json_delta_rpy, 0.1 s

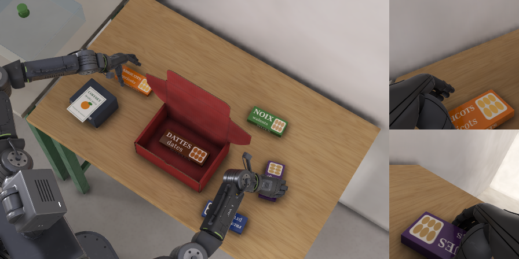R 759 -158 16, 35 22 -91, 65 -75 7, 58, tips 13 5 104, 18 75 105, 3 76 105, -10 78 102, -24 81 90. L 561 423 50, 22 -35 -91, -91 -41 -6, 81, tips 13 8 104, 18 -87 105, 3 -87 106, -10 -88 103, -23 -85 87. Base. Camera 161 -567 1905, 23 34 -91, 84 -54 1

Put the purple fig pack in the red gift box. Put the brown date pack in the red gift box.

{"right": {"grip": 0.49, "thumb": {"thumb_x": 0.0, "thumb_y": -7.2, "thumb_z": 0.0}, "index": {"index_x": 0.0, "index_y": 3.2, "index_z": 0.0}, "middle": {"middle_x": 0.0, "middle_y": 3.3, "middle_z": 0.0}, "ring": {"ring_x": 0.1, "ring_y": -3.0, "ring_z": -0.1}, "little": {"little_x": -0.1, "little_y": -5.4, "little_z": 0.3}}, "left": {"position": {"x": 2.0, "y": -3.2, "z": -8.0}, "rotation": {"roll": -0.1, "pitch": 0.1, "yaw": 0.3}}}
